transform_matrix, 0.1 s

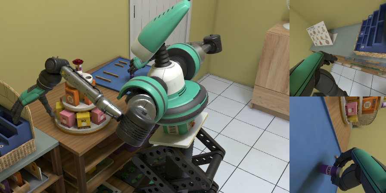R 467 -436 831, 67 -19 -72, 27 96 0, 21, tips 15 29 124, 23 65 125, 6 64 125, -10 40 62, -21 39 56. L 360 490 1088, -1 0 -100, -81 -59 1, 96, tips 15 12 123, 21 -106 124, 4 -106 125, -13 -107 122, -28 -104 102. Base. Camera -412 1175 1753, 38 -77 -52, -89 -45 2
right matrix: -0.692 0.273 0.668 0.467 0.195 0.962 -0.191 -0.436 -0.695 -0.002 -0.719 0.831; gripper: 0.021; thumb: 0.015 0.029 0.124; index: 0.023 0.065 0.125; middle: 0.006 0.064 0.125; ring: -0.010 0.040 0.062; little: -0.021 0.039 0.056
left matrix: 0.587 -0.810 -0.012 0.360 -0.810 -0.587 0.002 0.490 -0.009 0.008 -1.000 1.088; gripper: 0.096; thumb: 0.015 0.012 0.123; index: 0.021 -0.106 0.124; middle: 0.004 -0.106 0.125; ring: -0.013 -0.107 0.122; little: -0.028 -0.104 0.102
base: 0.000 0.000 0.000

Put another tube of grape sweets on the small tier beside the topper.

right matrix: -0.696 0.238 0.678 0.467 0.169 0.971 -0.167 -0.421 -0.698 -0.002 -0.716 0.865; gripper: 0.006; thumb: 0.017 0.053 0.116; index: 0.022 0.053 0.122; middle: 0.006 0.050 0.120; ring: -0.010 0.040 0.060; little: -0.020 0.039 0.054
left matrix: 0.587 -0.810 -0.012 0.360 -0.810 -0.587 0.002 0.490 -0.008 0.008 -1.000 1.088
